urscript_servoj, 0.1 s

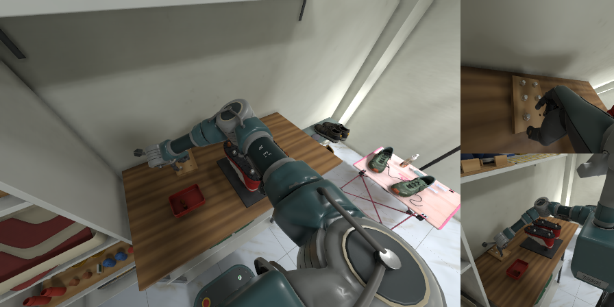R joints 85 13 -118 73 -125 74 -63, 640 -53 67, 0 -1 -100, 76 -65 0, 23, tips 15 20 125, 15 73 126, 7 43 74, -10 40 66, -21 40 59. Torso joints 719. Base. Head -30 49. Camera 122 -42 677, 56 -33 -76, -50 -87 0
servoj([1.4806, 0.2311, -2.0588, 1.2799, -2.1750, 1.2886, -1.1082])
rq_move(193)
set_thumb([0.015, 0.020, 0.125])
set_index([0.015, 0.073, 0.126])
set_middle([0.007, 0.043, 0.074])
set_ring([-0.010, 0.040, 0.066])
set_little([-0.021, 0.040, 0.059])
set_torso([0.719])
set_base([0.000, 0.000, 0.0000])
set_head([-0.5253, 0.8552])

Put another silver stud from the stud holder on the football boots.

servoj([1.4708, 0.2467, -2.0794, 1.2747, -2.2138, 1.1941, -1.1729])
set_thumb([0.015, 0.020, 0.124])
set_index([0.015, 0.073, 0.125])
set_ring([-0.010, 0.040, 0.065])
set_little([-0.021, 0.039, 0.060])
set_torso([0.721])
set_base([0.000, 0.000, 0.0002])
